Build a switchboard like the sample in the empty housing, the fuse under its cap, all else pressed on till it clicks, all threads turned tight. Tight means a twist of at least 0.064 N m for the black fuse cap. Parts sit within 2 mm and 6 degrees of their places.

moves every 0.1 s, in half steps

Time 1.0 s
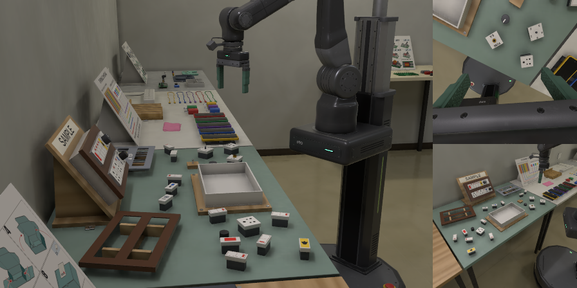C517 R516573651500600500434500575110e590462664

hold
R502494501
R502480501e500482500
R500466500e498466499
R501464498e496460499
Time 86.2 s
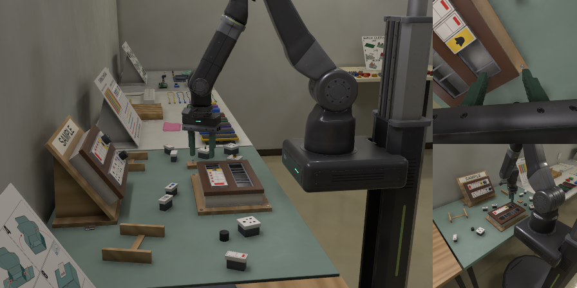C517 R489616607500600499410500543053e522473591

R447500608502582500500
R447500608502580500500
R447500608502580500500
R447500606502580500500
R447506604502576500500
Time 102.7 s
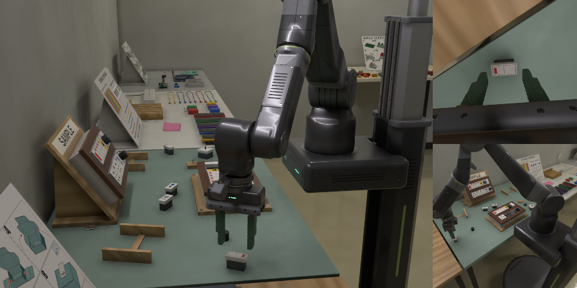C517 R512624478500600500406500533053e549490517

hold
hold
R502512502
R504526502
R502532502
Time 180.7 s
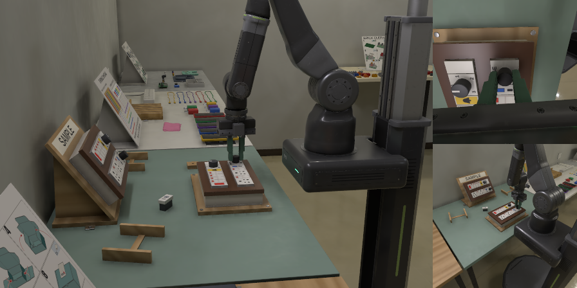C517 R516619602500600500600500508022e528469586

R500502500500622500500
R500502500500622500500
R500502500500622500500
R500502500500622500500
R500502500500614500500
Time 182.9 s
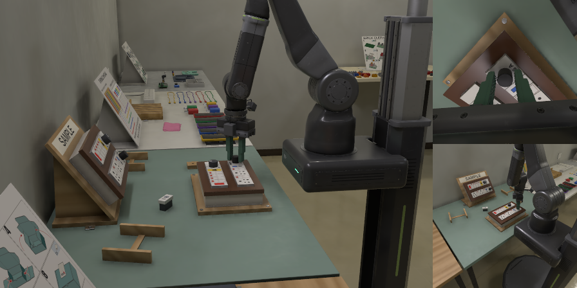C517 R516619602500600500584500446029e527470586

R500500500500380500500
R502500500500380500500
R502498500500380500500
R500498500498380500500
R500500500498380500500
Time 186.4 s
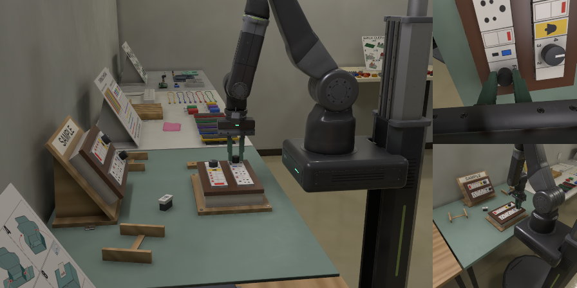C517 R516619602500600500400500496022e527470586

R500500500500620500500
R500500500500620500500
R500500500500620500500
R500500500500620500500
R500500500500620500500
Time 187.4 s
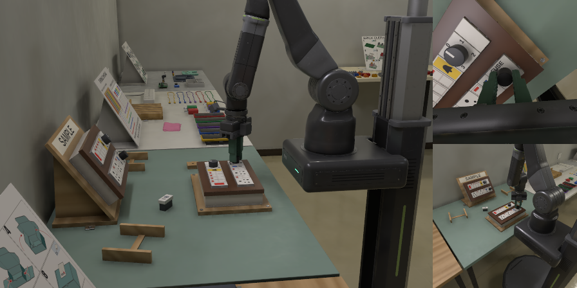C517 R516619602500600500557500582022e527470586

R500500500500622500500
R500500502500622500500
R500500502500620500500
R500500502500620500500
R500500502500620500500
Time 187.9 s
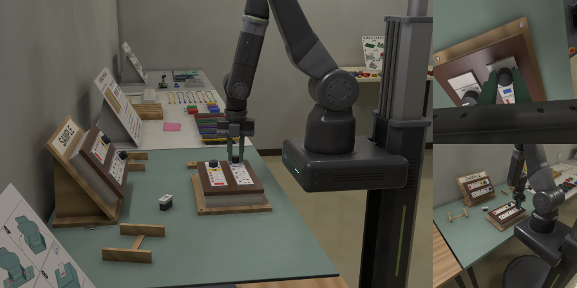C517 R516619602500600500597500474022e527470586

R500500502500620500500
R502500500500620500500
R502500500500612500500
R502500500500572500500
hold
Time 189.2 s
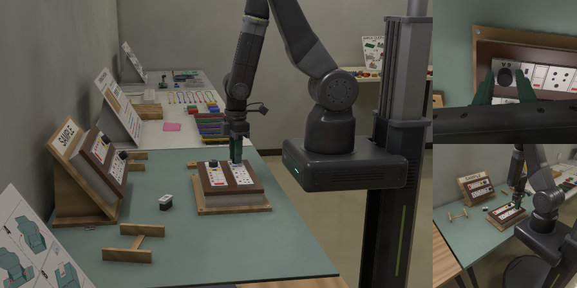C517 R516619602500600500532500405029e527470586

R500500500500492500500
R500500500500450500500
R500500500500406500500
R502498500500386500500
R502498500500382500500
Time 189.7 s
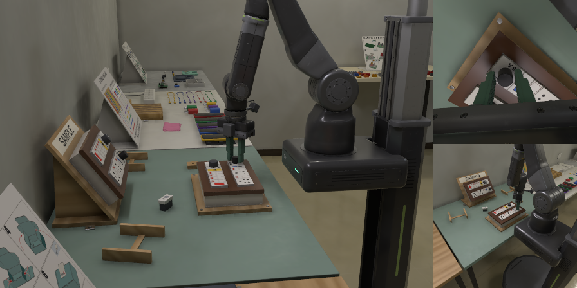C517 R516619602500600500578500437029e526470586

R502500500500380500500
R500500500500380500500
R500500500500382500500
R502498500500390500471
R502498500500430500500
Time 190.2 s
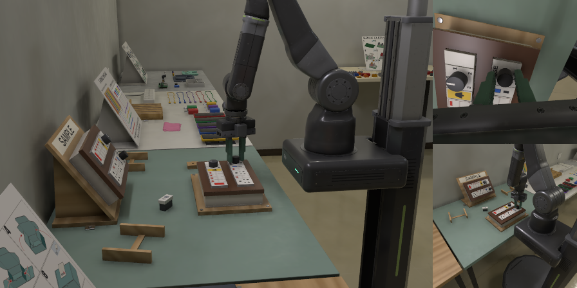C517 R516619602500600500589500545029e526470586

R502500500500474500500
hold
hold
R500498500500500500500
R500498500500508500500
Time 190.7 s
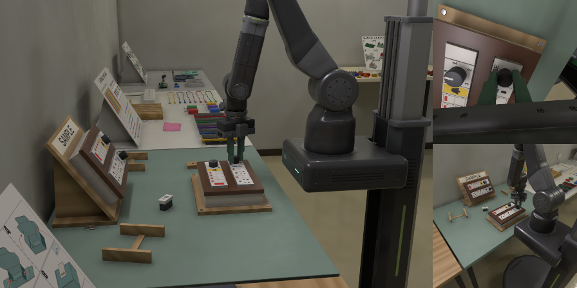C517 R516619602500600500587500549022e526470586

R500498500500548500500
R500498500500592500500
R500498500500614500500
R500498500500620502500
R500498500500620502500
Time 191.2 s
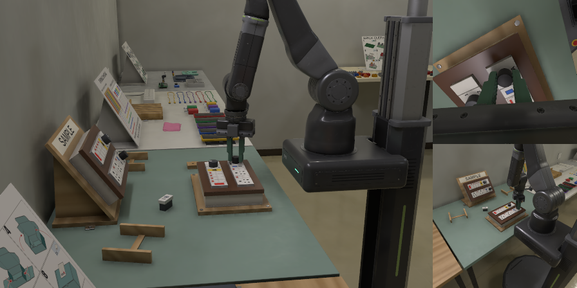C517 R516619602500600500596500473022e526470586

R500498500500620502500
R500498500500620500500
R500498500500612500500
R500498500500572500500
hold
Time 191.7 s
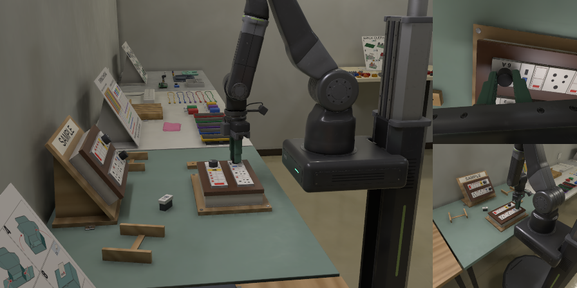C517 R516619602500600500533500406023e526470586

R500500500500508500500
hold
hold
R502500500500500500510
R502500500500500500509
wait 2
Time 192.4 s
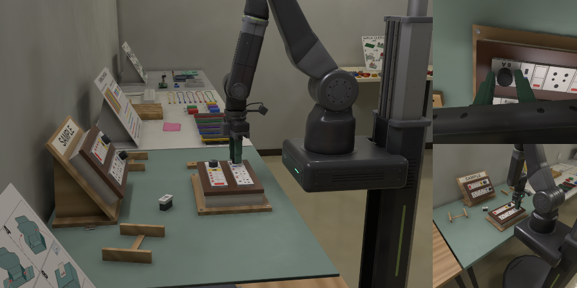C517 R516619602500600500533500405032e526470586

R502496500
R502480500
R500458498500500500503
R497430490500496502500
R491410477500492500513
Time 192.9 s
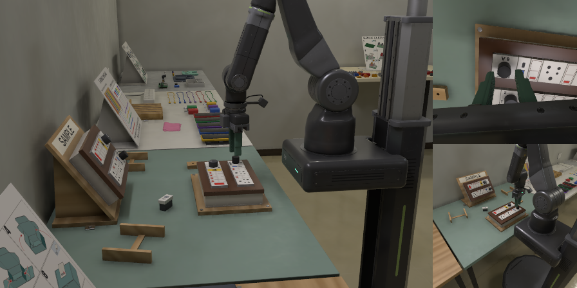C517 R516613601500600500533500405031e538464587

R479408453500482500500
R468418432500472500518
R460428417500464500500
R458436414500464498505
R466450427500470498500
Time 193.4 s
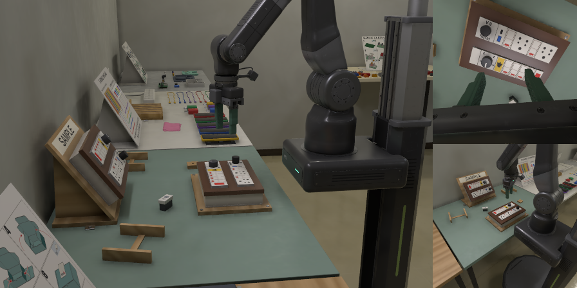C517 R507589583500600500556500417060e561456583

R476464449498478500500
R485480472498488500500
hold
hold
hold
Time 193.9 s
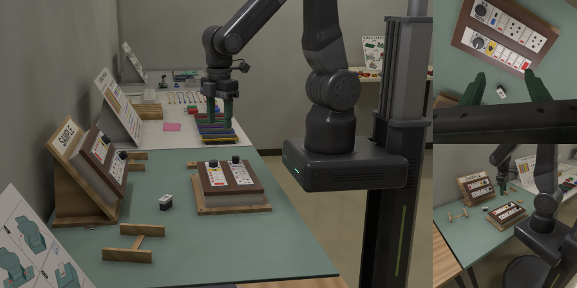C517 R504585576500600500564500423060e563455582

hold
hold
hold
hold
hold
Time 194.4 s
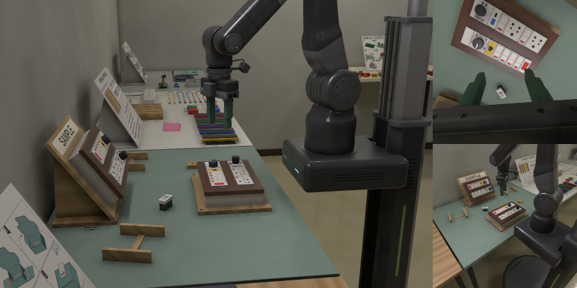C517 R504585576500600500564500423060e563455582

hold
hold
hold
hold
hold
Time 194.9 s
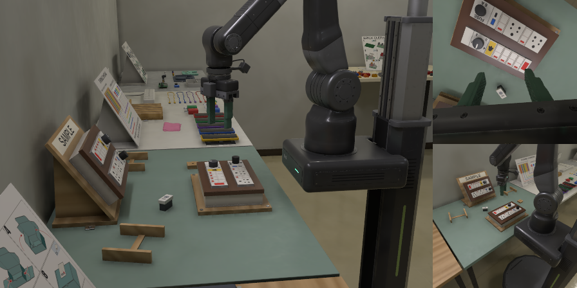C517 R504585576500600500564500423060e563455582

done
